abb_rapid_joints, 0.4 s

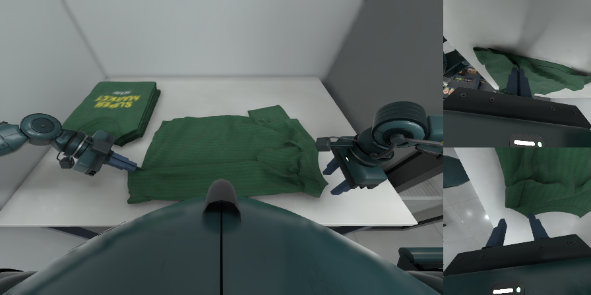R joints 93 80 -105 135 -98 81 -33, 305 -297 875, 0 0 -100, 100 -1 0, 47. L joints 70 81 -92 110 122 -56 -81, 366 273 849, 0 -65 -76, 100 -1 1, 3. Torso joints 358. Base. Head 0 52. Camera 104 0 1279, 62 0 -79, 0 -100 0
T_ROB_R: MoveAbsJ [92.9,79.9,-105.0,135.3,-98.4,81.3,-33.4], vmax, fine, tool0;
T_ROB_R: g_MoveTo 47.0;
T_ROB_L: MoveAbsJ [70.5,81.3,-92.3,109.7,121.8,-56.0,-80.6], vmax, fine, tool0;
T_ROB_L: g_MoveTo 2.6;
Set_torso [358.4];
Set_base [0.0,0.0,0.0];
Set_head [0.0,52.0];

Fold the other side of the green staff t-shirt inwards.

T_ROB_R: MoveAbsJ [87.9,78.2,-107.7,134.9,-104.6,76.7,-32.0], vmax, fine, tool0;
T_ROB_L: MoveAbsJ [70.5,81.3,-92.3,109.6,121.8,-56.1,-80.6], vmax, fine, tool0;
T_ROB_L: g_MoveTo 0.0;
Set_base [0.0,-0.1,0.0];
